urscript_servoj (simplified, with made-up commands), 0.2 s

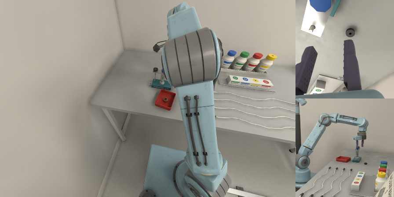R joints -52 30 -50 80 -7 97 22, 546 181 151, 0 0 -100, 76 65 0, 40. Torso joints 369. Camera 13 200 489, 60 12 -79, 20 -98 0
servoj([-0.9026, 0.5210, -0.8757, 1.3944, -0.1177, 1.6920, 0.3791])
rq_move(112)
set_torso([0.369])

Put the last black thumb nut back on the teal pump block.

servoj([-0.7929, 0.4935, -0.7285, 1.3767, -0.1808, 1.6705, -0.0191])
